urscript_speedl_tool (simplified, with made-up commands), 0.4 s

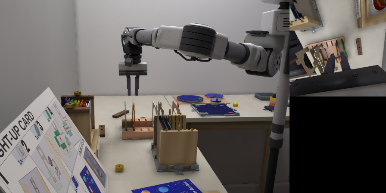R -45 262 1135, 1 100 0, -100 1 -9, 18. Base. Camera 454, 0 24 97, 100 -1 0

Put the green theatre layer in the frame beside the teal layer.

speedl(in_tool([-0.114, 0.062, 0.067, 0.00, 0.00, 0.00]), a=5)
rq_move(213)
set_base([0.000, 0.000, 0.000])
